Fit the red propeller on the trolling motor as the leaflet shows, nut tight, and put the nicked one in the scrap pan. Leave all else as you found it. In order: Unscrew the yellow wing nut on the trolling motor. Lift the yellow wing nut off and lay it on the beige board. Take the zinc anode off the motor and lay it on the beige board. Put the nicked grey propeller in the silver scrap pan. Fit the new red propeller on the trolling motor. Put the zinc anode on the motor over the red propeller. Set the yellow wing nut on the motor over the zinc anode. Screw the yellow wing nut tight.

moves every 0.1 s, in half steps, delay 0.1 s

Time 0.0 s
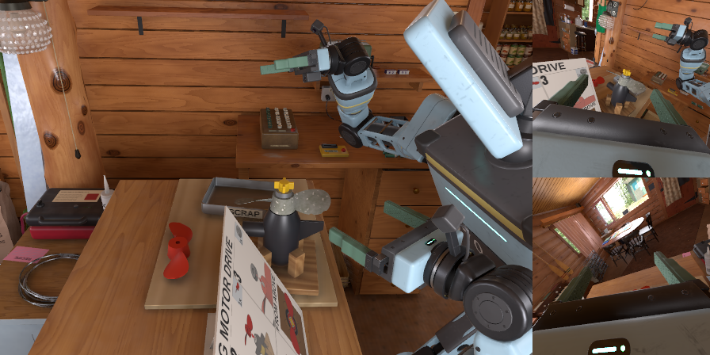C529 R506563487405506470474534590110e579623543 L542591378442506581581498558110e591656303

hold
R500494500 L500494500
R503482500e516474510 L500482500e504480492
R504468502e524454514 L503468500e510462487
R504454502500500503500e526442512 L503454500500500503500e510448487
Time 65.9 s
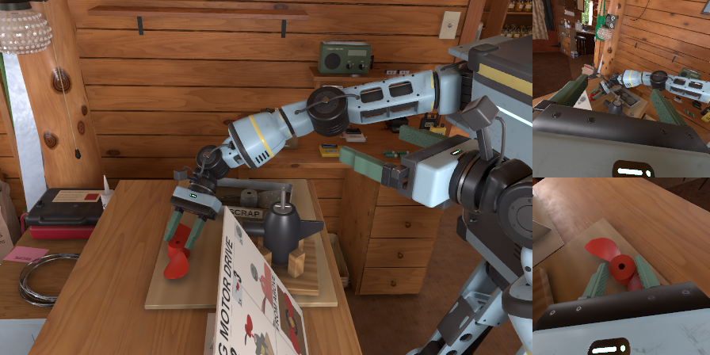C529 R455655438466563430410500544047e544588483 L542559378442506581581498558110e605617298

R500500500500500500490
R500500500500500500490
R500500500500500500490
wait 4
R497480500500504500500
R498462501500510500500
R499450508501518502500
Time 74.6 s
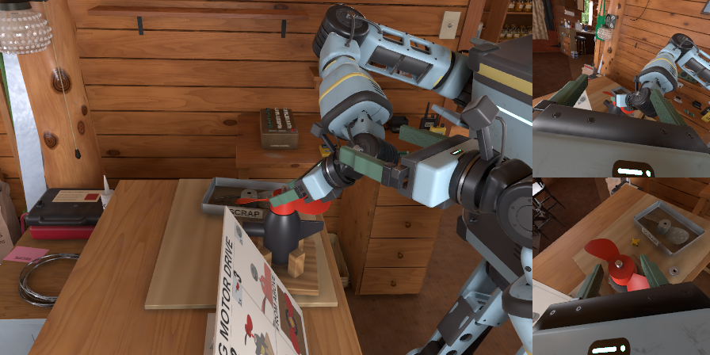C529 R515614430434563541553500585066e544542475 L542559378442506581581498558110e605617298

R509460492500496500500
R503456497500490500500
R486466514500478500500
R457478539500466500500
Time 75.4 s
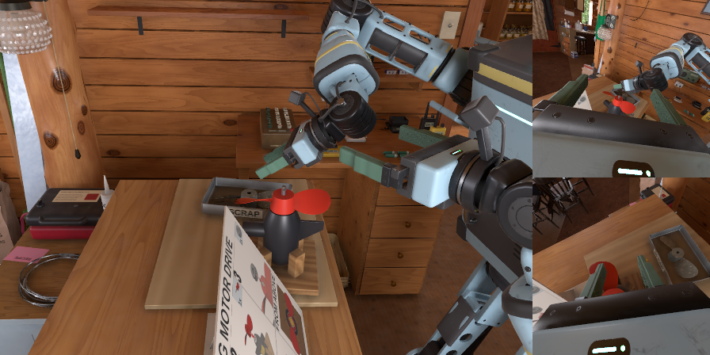C529 R502604443424563515519500598056e551537500 L542559378442506581581498558110e605617298

R474536591501452502500e582548645
R505550587500454503500e591564632
R533562574498458501500e600584620
R562570555499464498500e602604598
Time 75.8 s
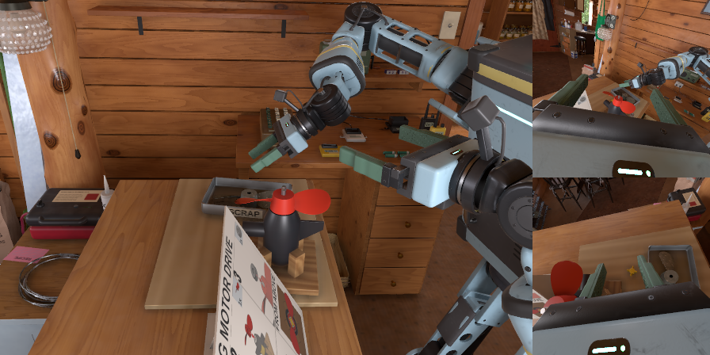C529 R499613462423562488484500599056e567546530 L542559378442506581581498558110e605617298

R579570539500472500500e602598579
R589572525500478500500e592578554
R591576513500482500500e575560534
R588570503500486503500
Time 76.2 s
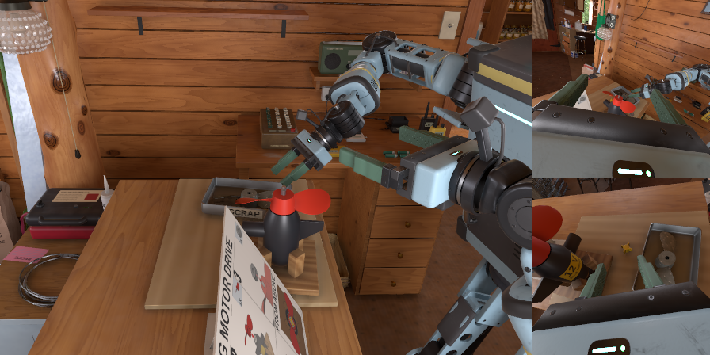C529 R517628469427562472465500594056e588566547 L542559378442506581581498558110e605617298

R583574496500488500500
R569576489500490500500
R552574488500492500500e488522495
R528556487499494498500
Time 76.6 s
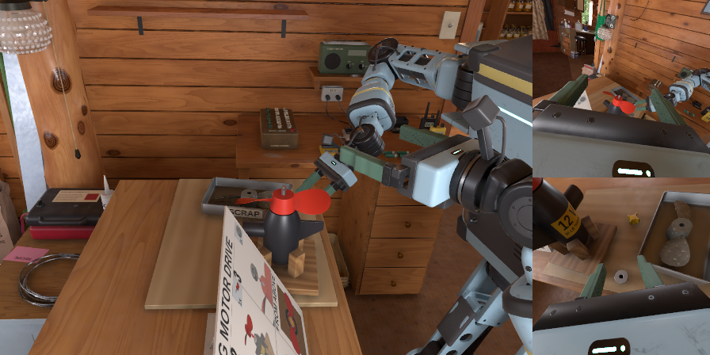C529 R533644468429562467457500590056e595572550 L542559378442506581581498558110e605617298

R509536492499496498500
R499516496500498500500
hold
hold
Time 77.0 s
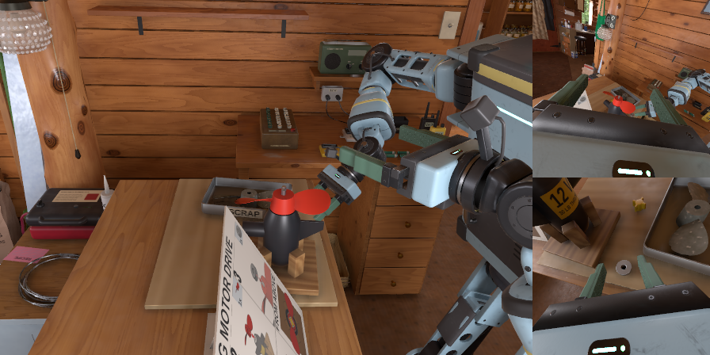C529 R535651466430562465455500589056e592575549 L542559378442506581581498558110e605617298

hold
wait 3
R491518495
R484538490
R484544490
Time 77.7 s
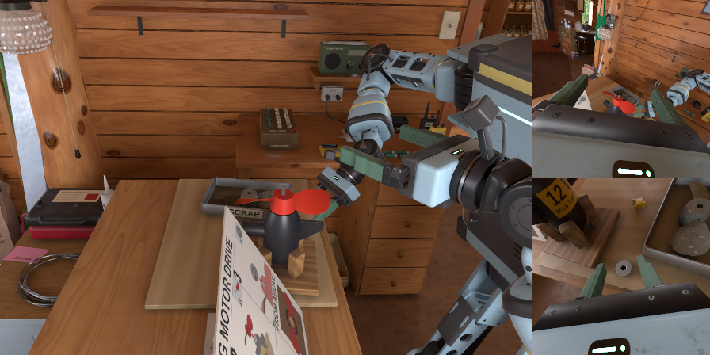C529 R534653466430562465455500589056e590576548 L542559378442506581581498558110e605617298

R491536495
R499522498
hold
hold
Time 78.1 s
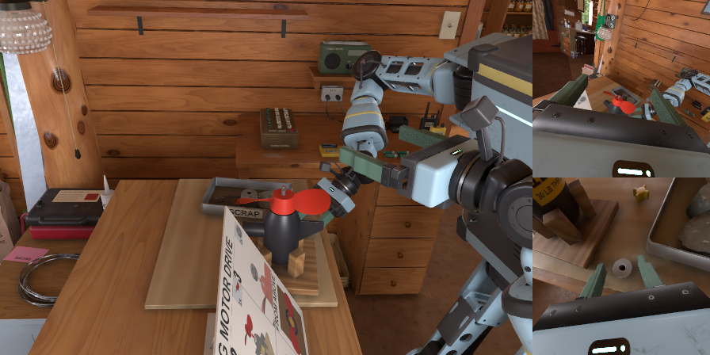C529 R532659465430562465455500589056e585580545 L542559378442506581581498558110e605617298

R500500500500500500460
R500500500500500500460
R500500500500500500460
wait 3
R500500500500500500460
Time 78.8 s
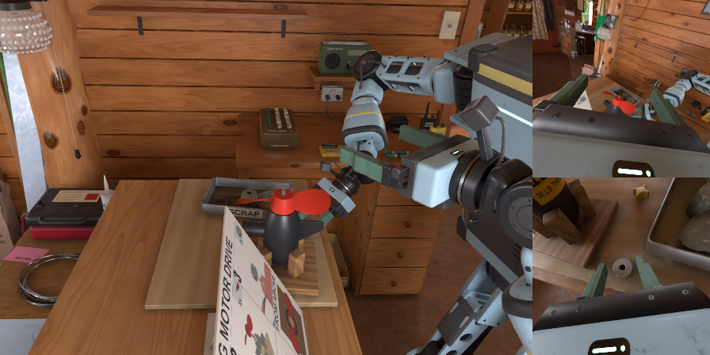C529 R532659465430562465455500589044e585580545 L542559378442506581581498558110e605617298

R500500500500500500463
hold
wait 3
R497478500
R489452499
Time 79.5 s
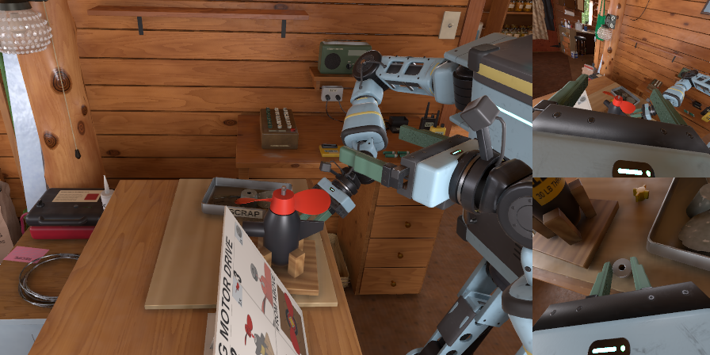C529 R532659465430562465455500589033e585580545 L542559378442506581581498558110e605617298

R465426495
R441414489500502500500
R422412481
R411418477500504500500
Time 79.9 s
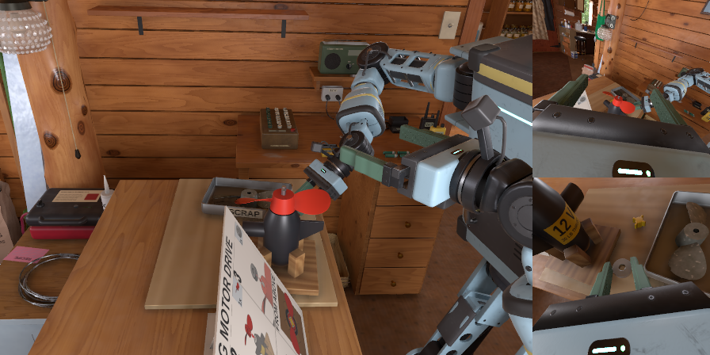C529 R523643463430562465456500590033e587574546 L542559378442506581581498558110e605617298

R407420476
R409422472500506500500e445464468
R411422467500506500500
R413420463501508502500
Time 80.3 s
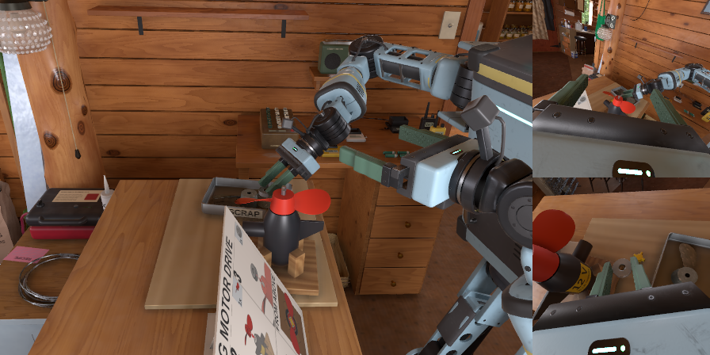C529 R503626457428562467459500591033e578568542 L542559378442506581581498558110e605617298

R419420455500512500500
R433418447500514500500
R463422437500520500500
R499432433501524502500e448458434
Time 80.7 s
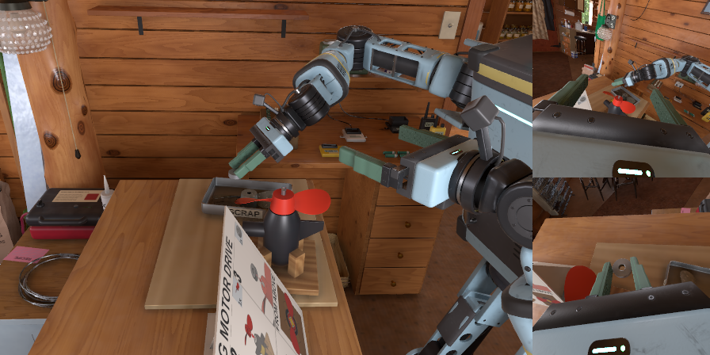C529 R488609447426562474467500594033e564560530 L542559378442506581581498558110e605617298

R544450435501530502500
R580468439498532501500
R598490450498534501500
R602506463500532500500
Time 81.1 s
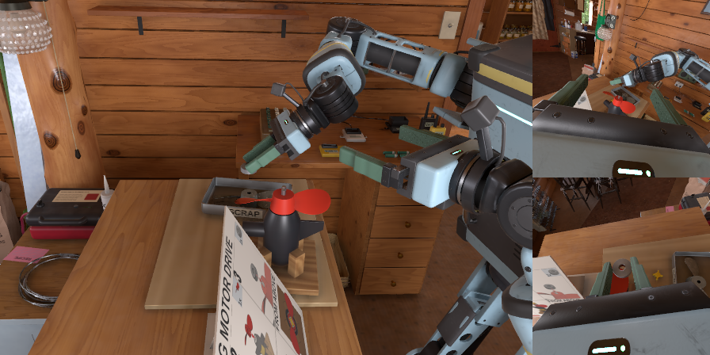C529 R499599434422562491488500599033e554553516 L542559378442506581581498558110e605617298

R582516476500528500500
R555520488500522500500e477500444
R527516495500512500500
hold
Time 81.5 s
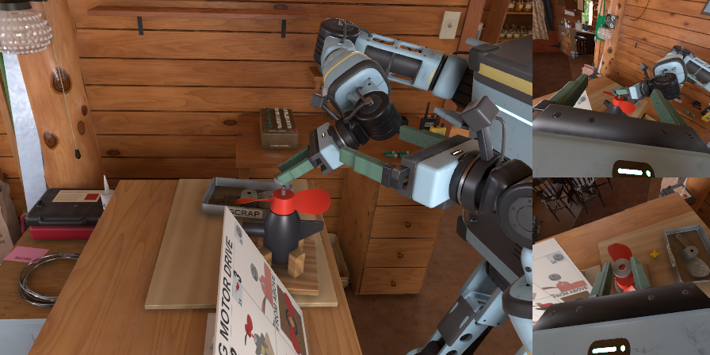C529 R514602429421561505507500600033e547552502 L542559378442506581581498558110e605617298

hold
hold
R500500500
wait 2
R500502500
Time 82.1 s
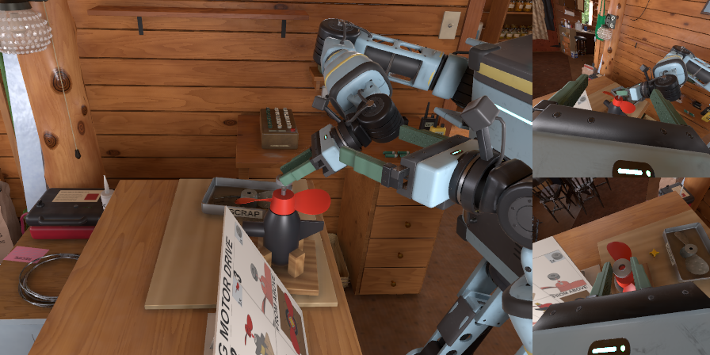C529 R514603429421561505507500600033e547552501 L542559378442506581581498558110e605617298

R500506500
R502508499502500499500
R502508499
R502508499
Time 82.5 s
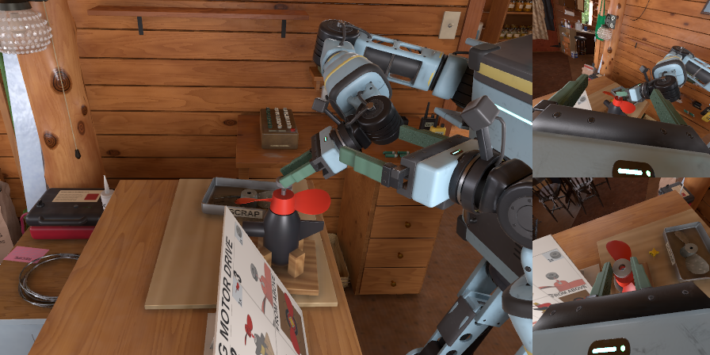C529 R515604429422562506507500600033e546552500 L542559378442506581581498558110e605617298

R502508499
R500510500
R500510500
R500510500
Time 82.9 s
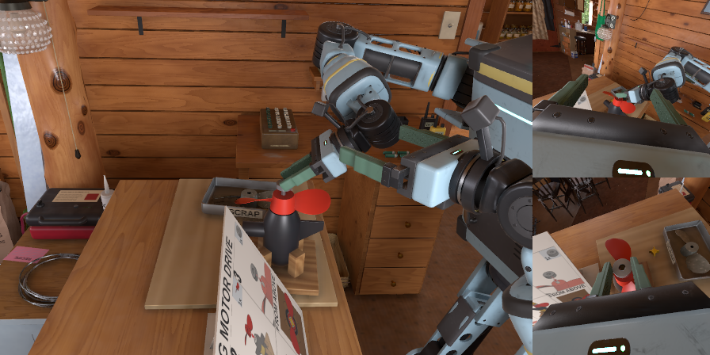C529 R515606429422562506507500600033e546553500 L542559378442506581581498558110e605617298

R500510500
R500510500
R500510500
R500512500
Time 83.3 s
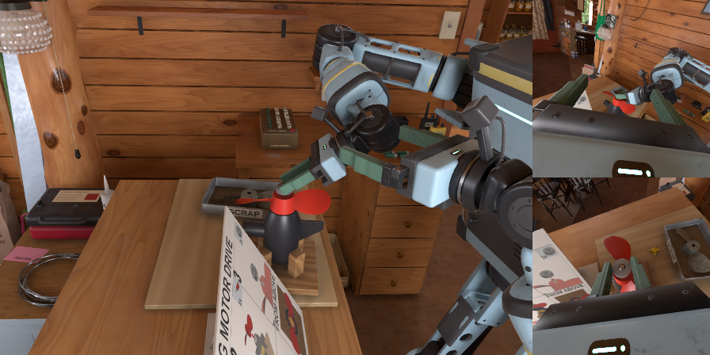C529 R515608429422562506507500600033e546555500 L542559378442506581581498558110e605617298

R500512500
R502510499
R502510499
R500512500
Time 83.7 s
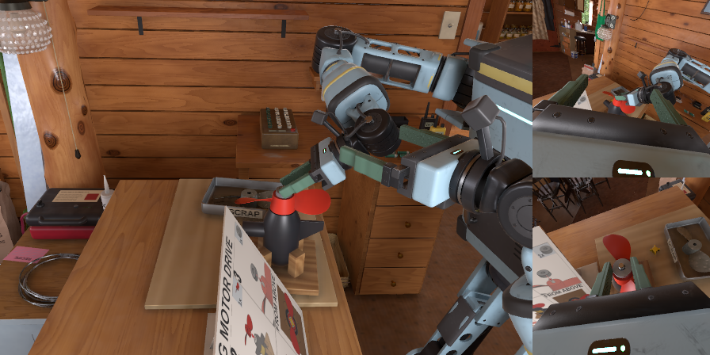C529 R515610429421561506507500600033e545556499 L542559378442506581581498558110e605617298

R500500500
R500500500500500497500
hold
hold
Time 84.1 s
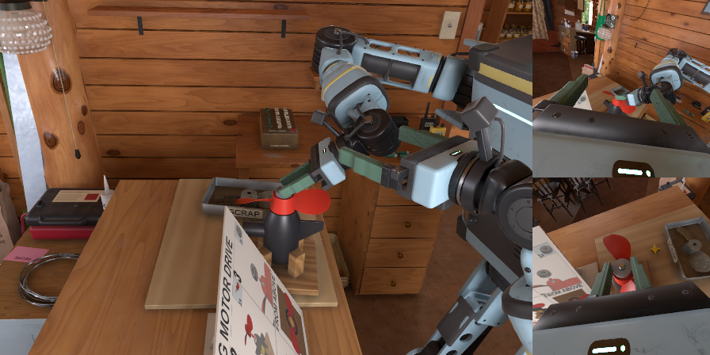C529 R514610429421561506507500600033e545556499 L542559378442506581581498558110e605617298

hold
hold
R500500500500500500523
hold
hold
